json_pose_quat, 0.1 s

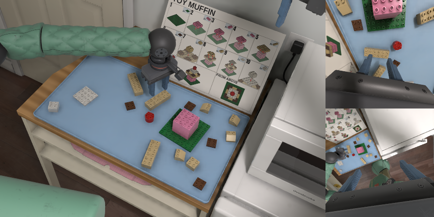R 519 -428 581, 0 0 -100, -48 -88 0, 110. L 723 -108 94, 0 0 -100, -70 71 0, 42. Camera -104 -216 1079, 60 6 -79, 17 -98 5
{"right": {"position": [0.519, -0.428, 0.581], "rotation": [0.001, -0.970, 0.245, 0.001], "gripper": 0.110}, "left": {"position": [0.723, -0.108, 0.094], "rotation": [0.002, 0.381, -0.925, 0.000], "gripper": 0.042}}

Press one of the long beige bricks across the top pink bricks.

{"left": {"position": [0.759, -0.059, 0.080], "rotation": [0.002, 0.320, -0.948, 0.000]}}
